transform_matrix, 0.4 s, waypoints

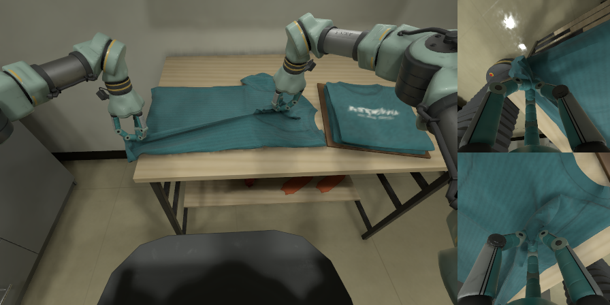R 672 -206 79, 15 1 -99, -98 -10 -15, 2, tips 0 -14 146, 5 2 148, -8 2 148. L 587 249 55, -12 -1 -99, 99 1 -12, 1, tips 0 3 146, 9 -7 142, -5 -10 146. Base. Head -3 50. Camera 105 -4 538, 64 -3 -77, -5 -100 0
right matrix: 0.100 -0.984 0.146 0.672 -0.995 -0.099 0.011 -0.206 0.004 -0.146 -0.989 0.079; gripper: 0.002; thumb: 0.000 -0.014 0.146; index: 0.005 0.002 0.148; middle: -0.008 0.002 0.148
left matrix: -0.006 0.992 -0.123 0.587 1.000 0.005 -0.007 0.249 -0.006 -0.123 -0.992 0.055; gripper: 0.001; thumb: 0.000 0.003 0.146; index: 0.009 -0.007 0.142; middle: -0.005 -0.010 0.146
base: 0.000 0.000 0.000
head: -0.052 0.873

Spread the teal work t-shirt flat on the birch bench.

right matrix: 0.091 -0.984 0.153 0.685 -0.996 -0.092 0.001 -0.206 0.014 -0.152 -0.988 0.052; gripper: 0.048; thumb: 0.000 0.018 0.124; index: -0.035 -0.020 0.104; middle: 0.033 -0.019 0.106
left matrix: 0.003 0.990 -0.139 0.595 1.000 -0.003 -0.005 0.249 -0.006 -0.139 -0.990 0.046; gripper: 0.041; thumb: 0.000 -0.029 0.120; index: -0.020 0.011 0.116; middle: 0.029 0.017 0.108
head: -0.050 0.873
